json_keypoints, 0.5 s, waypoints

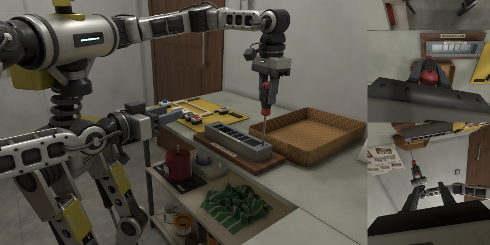R 359 -44 1028, 46 89 -1, -89 46 -5, 48. L 573 176 1022, 1 0 -100, -66 75 0, 33. Base. Camera 611 -598 1246, -34 86 -37, 93 36 -2
{"right": {"points": [304.2, -151.0, 1029.4, 389.2, -59.7, 1030.3, 328.7, -28.7, 1026.7]}, "left": {"points": [571.6, 175.7, 1141.6, 555.4, 195.7, 1021.5, 589.9, 156.2, 1021.7]}, "base": [0.0, 0.0, 0.000]}

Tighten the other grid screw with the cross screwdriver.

{"right": {"points": [304.1, -151.0, 1029.2, 389.3, -59.9, 1030.2, 328.7, -28.7, 1026.6]}, "left": {"points": [572.0, 175.3, 1142.7, 563.3, 172.4, 1022.6, 582.3, 178.7, 1022.8]}, "base": [0.3, 0.0, 0.000]}
